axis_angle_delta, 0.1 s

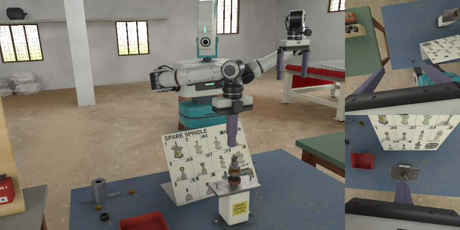R 581 -159 314, 0 0 -100, 7 100 0, 0. L 341 300 478, 0 0 -100, 0 -100 0, 128. Base. Camera 1352 -633 689, -91 31 -29, 33 94 -4

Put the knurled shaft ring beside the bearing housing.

right position: 0.1 0.1 -0.2; rotation: 0.00 0.00 -1.00 14.7; gripper: 4.0
left position: 0.0 0.0 0.0
base: 0.0 0.0 0.0
